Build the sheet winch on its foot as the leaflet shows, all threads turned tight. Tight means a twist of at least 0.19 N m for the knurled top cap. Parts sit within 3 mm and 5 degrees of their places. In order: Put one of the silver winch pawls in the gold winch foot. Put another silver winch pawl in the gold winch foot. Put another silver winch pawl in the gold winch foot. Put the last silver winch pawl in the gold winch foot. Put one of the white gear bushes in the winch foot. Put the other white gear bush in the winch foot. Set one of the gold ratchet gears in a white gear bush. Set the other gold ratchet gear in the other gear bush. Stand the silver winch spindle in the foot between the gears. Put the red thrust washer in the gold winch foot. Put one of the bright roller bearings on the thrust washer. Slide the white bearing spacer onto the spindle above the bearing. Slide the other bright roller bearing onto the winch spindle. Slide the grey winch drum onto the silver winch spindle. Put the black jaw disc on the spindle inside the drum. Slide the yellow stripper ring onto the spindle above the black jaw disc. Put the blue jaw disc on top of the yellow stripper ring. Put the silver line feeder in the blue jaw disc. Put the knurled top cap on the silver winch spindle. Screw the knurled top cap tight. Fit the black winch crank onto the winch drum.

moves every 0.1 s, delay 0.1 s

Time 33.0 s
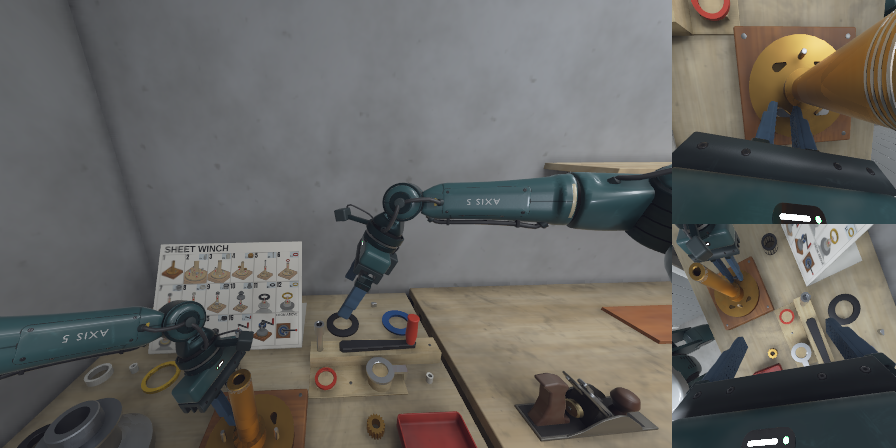C520 R505573347458591506515500599110e594517308 L454622322535593492478500402019e392540273 E482519

L493515501
L493514501
hold
hold
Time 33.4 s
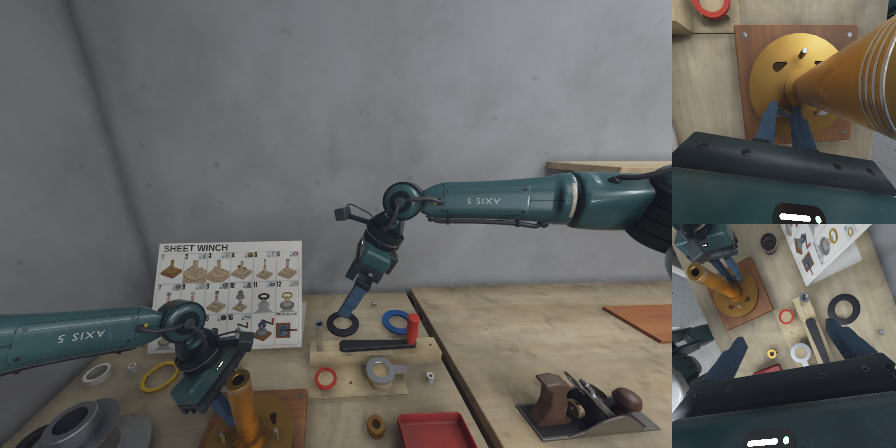C520 R505573347458591506515500599110e594516307 L454621321534594493478501402019e392538272 E482519

hold
L493518502
L492521502
L492523502
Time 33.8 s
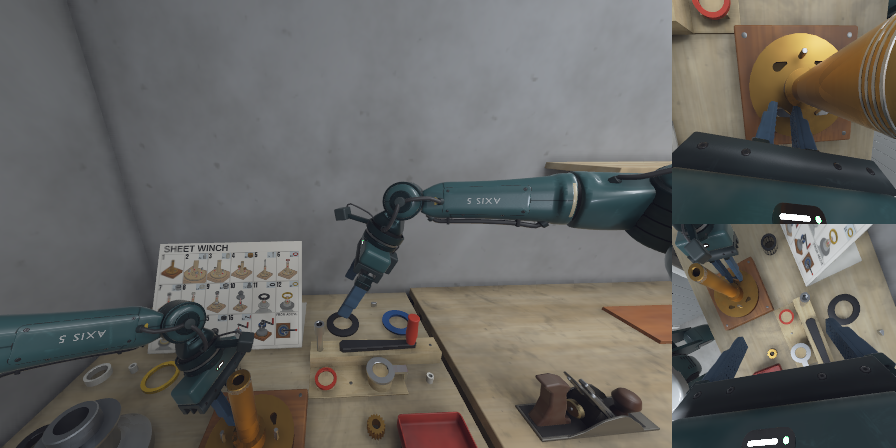C520 R505573347458591506515500599110e594517308 L454621321534594493478501402019e392539273 E482519

L492525502
L492528502e505503505
L491530502e505504505
Le503508504
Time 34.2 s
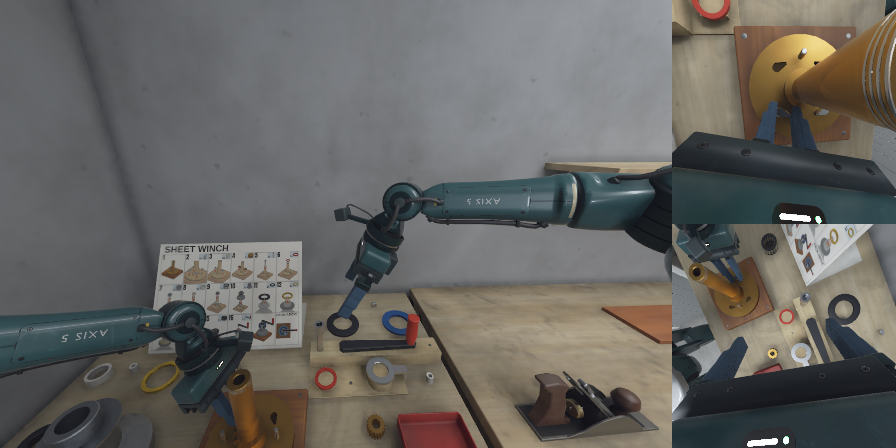C520 R505573347458591506515500599110e594517308 L454622321535593492478500402019e392539273 E482519

L491531502
hold
hold
L492521502503500506500
L492513501
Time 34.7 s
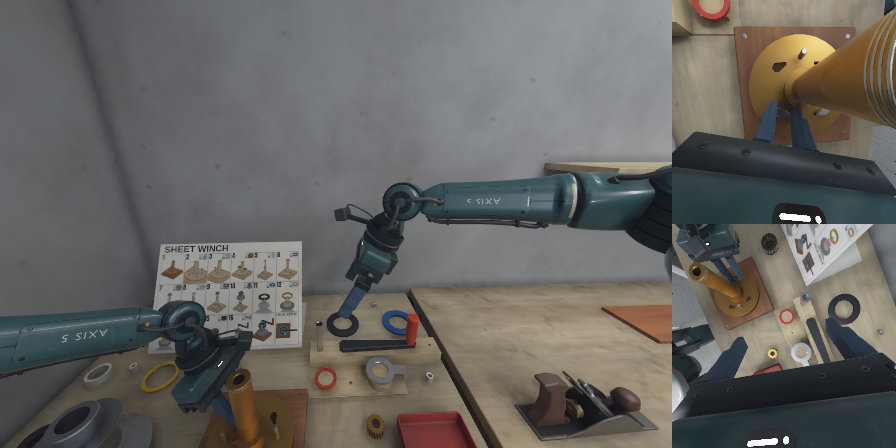C520 R505573347458591506515500599110e594517308 L454622322536593492478500402019e392539273 E482519

L492512501
hold
L493511501
hold
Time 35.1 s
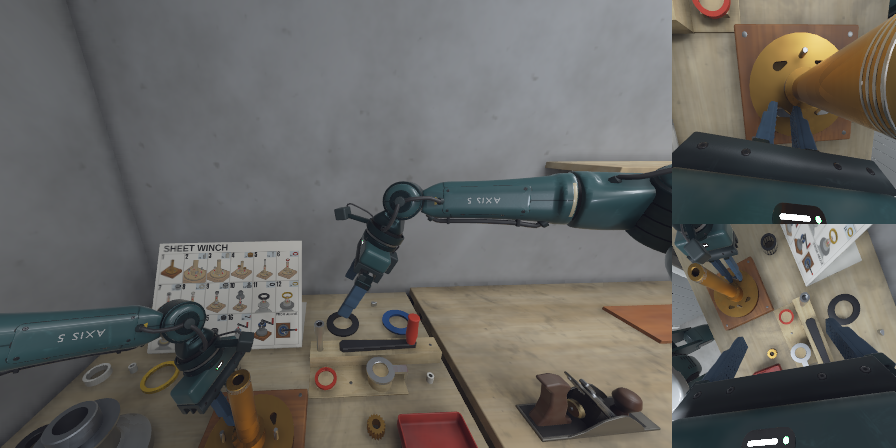C520 R505573347458591506515500599110e594516307 L454621321533594494478501402019e392538272 E482519

L493511501
L493509501
L493507501
L496503501
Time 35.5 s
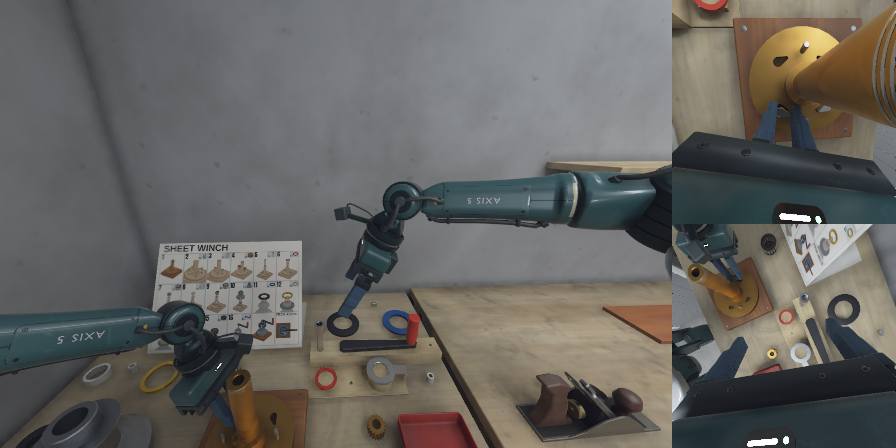C520 R506573347458591506515500599110e595516307 L453623321531595494478501402019e393538272 E482519

L499498500500501500500
hold
hold
hold
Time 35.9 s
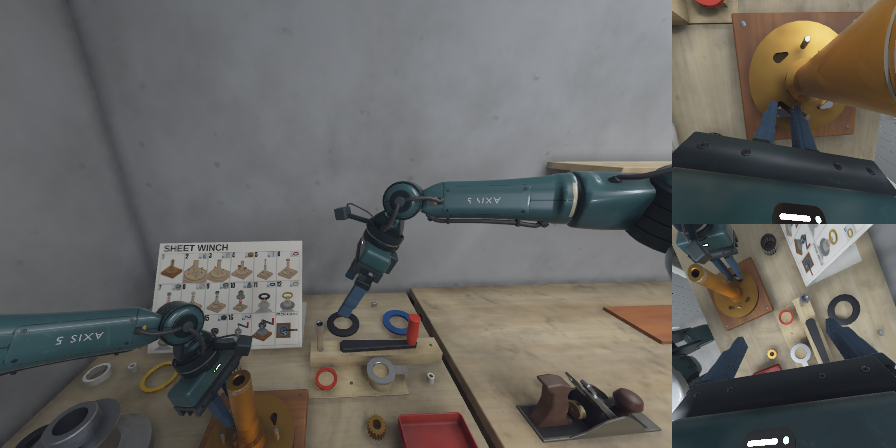C520 R506573346458591506515500599110e595516307 L452622321531595494477501403019e393537271 E482519

hold
hold
L500501500
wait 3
L504499499499500499500
L506498499499499497500
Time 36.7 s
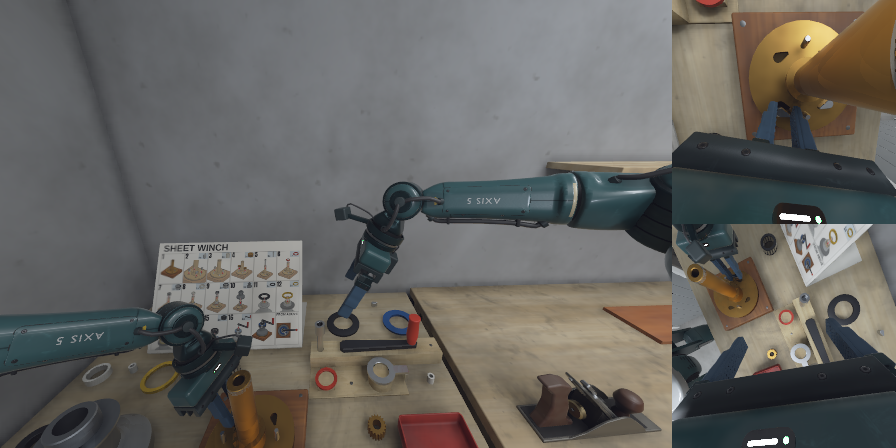C520 R506573346458591506515500599110e595516307 L453622320532595493477501403019e393538271 E482519

L505499500
hold
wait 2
L499500499
L499499499
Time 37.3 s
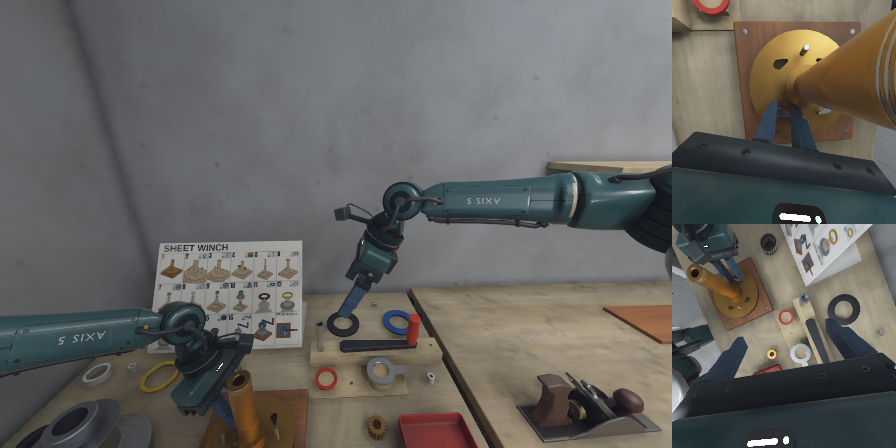C520 R506573346458591506515500599110e595516307 L454622320533594493478501402019e393538271 E482519

hold
hold
L500503500
L500506500
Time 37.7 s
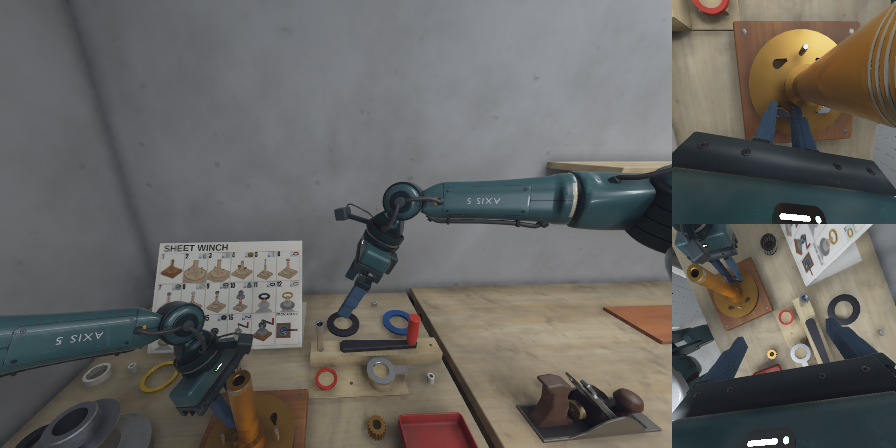C520 R506573346458591506515500599110e595516307 L454622320533594493478501402019e392538271 E482519

L500506500
L500505500
L500505500
L500504501
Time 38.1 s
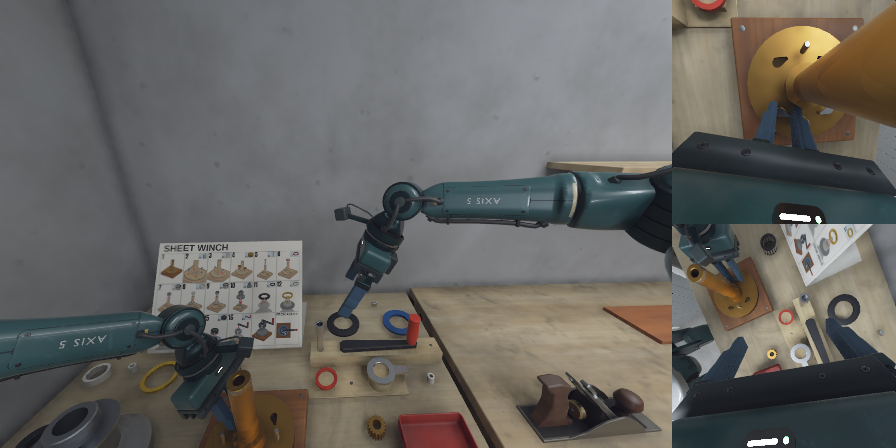C520 R506573346458591506515500599110e595516307 L454624320533594493478501402019e393540272 E482519

L500503501
L500501500
hold
hold
L500501500499500500511
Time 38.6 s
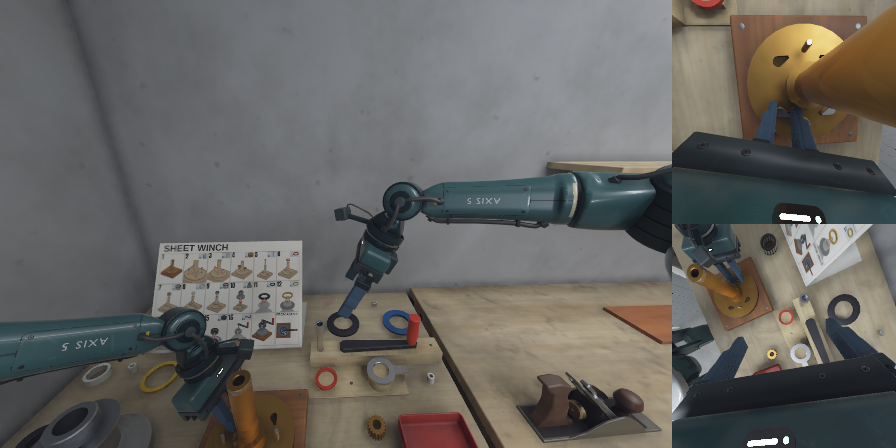C520 R506573346458591506515500599110e595516307 L454625320533594494478501402019e393540272 E482519

hold
hold
hold
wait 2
R503505508500504500488 L499492500
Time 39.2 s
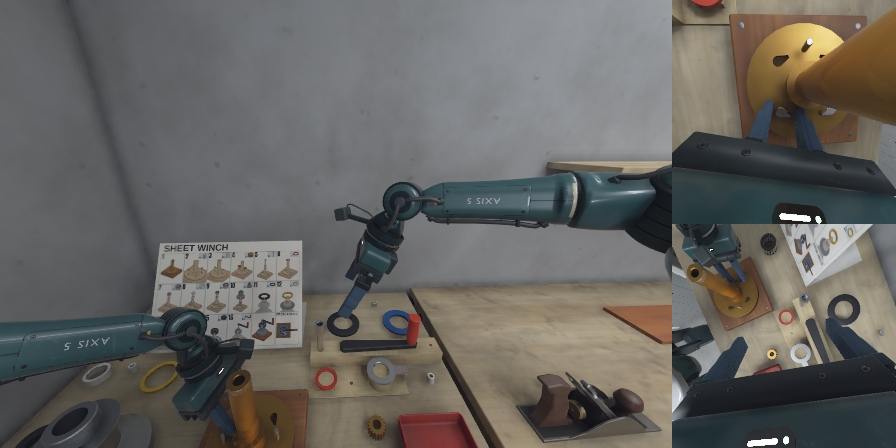C520 R506573346458591506515500599110e595516307 L454625320533594493478500402030e393540272 E482519

R506511516500508501476 L496483501500499500500e498487496
R509518525500512501500e501510505 L491476505500494500500
R511522531500515501475e501513506 L485473509500488499500
R512523533500517501500e500513506 L480475512500484499500
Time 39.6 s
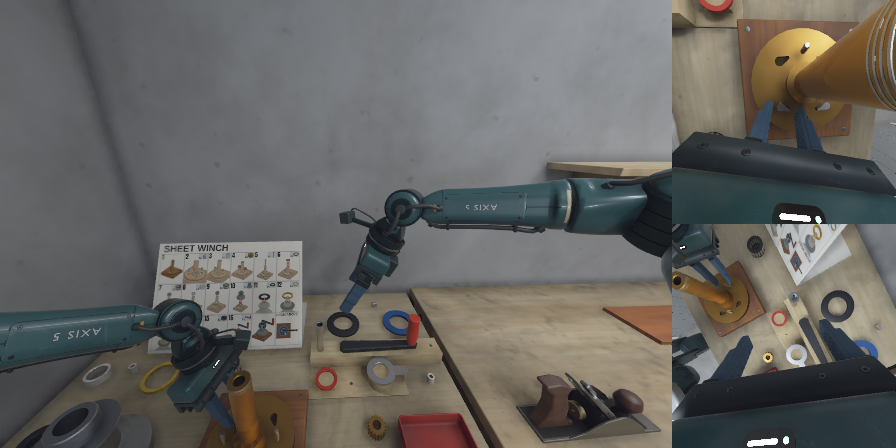C520 R508579355459590512528501596085e595520309 L451618322534594495484500401030e390535269 E482519

R512522533501518501481e500515507 L477477515500482498500
R512521531501518501500e498512507 L477480515500482498500
R512521530501518501485e496508506 L478482515500482498500
R512520530501518500500e495511507 L478483515500482499500
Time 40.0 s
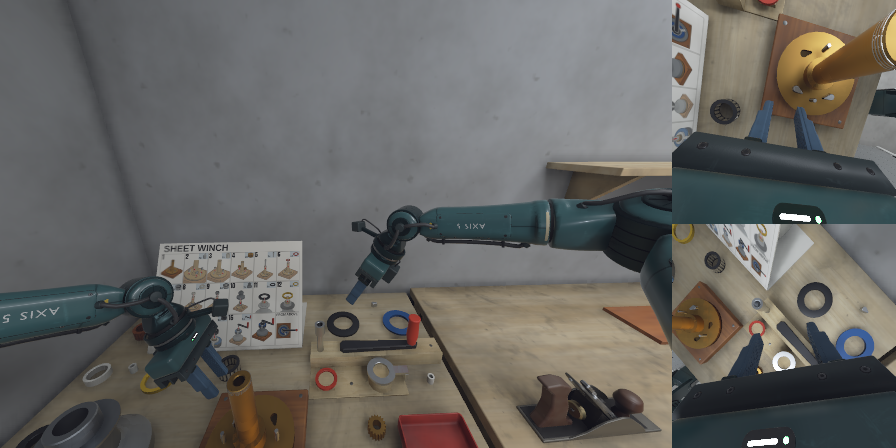C520 R514589369462590523553501585057e594525311 L441608328537593505511501401030e386531263 E482519

R512520529501518500485e494512508 L478483515500482499500
R512520529501519501500 L477482515500481498500
R511519529501519501500e492510508 L477483515500481498500
R511519528501518501500e491514509 L477482516501482499500
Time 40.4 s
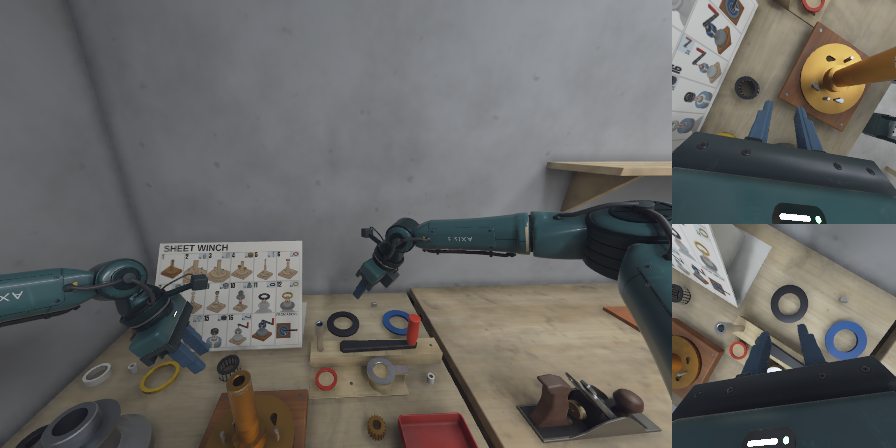C520 R518597380468589532572500570038e592529314 L433601333536592514535500406030e385528260 E482519

R512520529501518501500 L476481516501482499500
R513520529501518500500 L476481516501482499500
R512519528501518500500 L476482515501484499500
R512520529502518500500 L481486512501488499500
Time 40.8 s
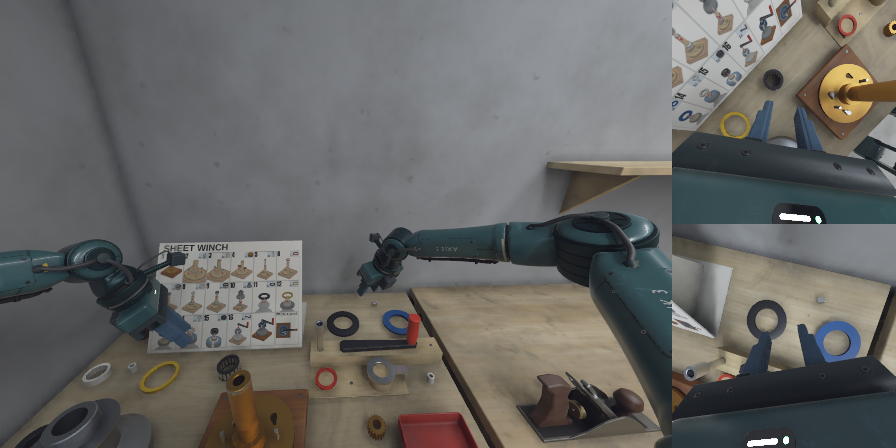C520 R524606394479588542589500545038e585534319 L421592341532591526562500421030e384525256 E482519

R513521530502518500500e482515510 L487490508500492499500
R514521531501518500500e481521510 L493495505500496500500
R514523531501518500500
R514525530501518500500
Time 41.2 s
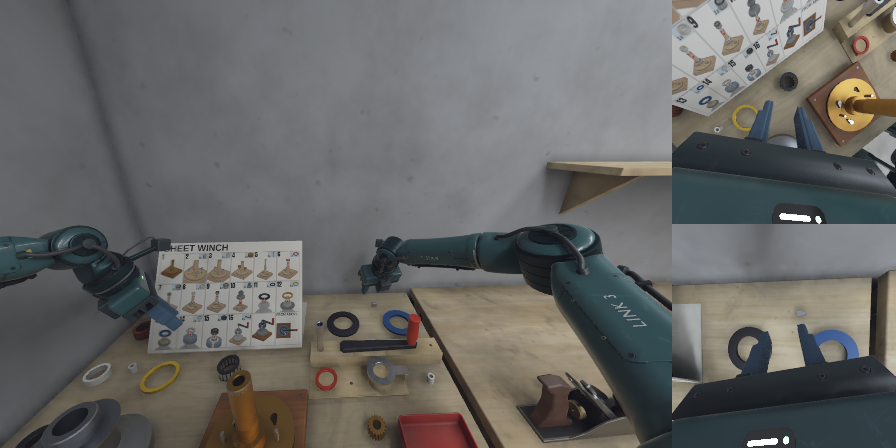C520 R529614405489588547597500522038e578540323 L416589344530591529569500428030e384524256 E482519

R512525527501516500500
R508522518501511500500
R504517509501507500500
R502509504
